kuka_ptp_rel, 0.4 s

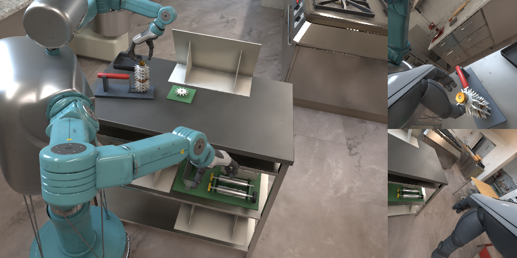R joints 40 119 -39 128 91 -38 28, 386 -442 197, 0 0 -100, 100 0 0, 96, tips 15 -12 123, 21 106 124, 4 106 125. L joints 119 36 -115 82 124 -115 -154, 446 279 198, 0 -1 -100, 96 -30 0, 45, tips 15 -17 124, 24 -76 125, 6 -77 125. Torso joints 296. Base. Camera 2 -919 904, 40 64 -66, 88 -46 9

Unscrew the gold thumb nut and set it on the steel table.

R: PTP_REL {A1 0.02, A2 0.01, A3 -0.05, A4 -0.02, A5 0.03, A6 0.03, A7 -0.06}
L: PTP_REL {A1 -1.99, A2 0.52, A3 -0.01, A4 1.08, A5 -1.40, A6 1.86, A7 0.32}
L: GRIP(29.7)
L: SET_thumb({thumb_x 0.1, thumb_y -0.3, thumb_z 0.0})
L: SET_index({index_x 0.0, index_y 1.5, index_z 0.0})
L: SET_middle({middle_x 0.0, middle_y 1.5, middle_z 0.0})
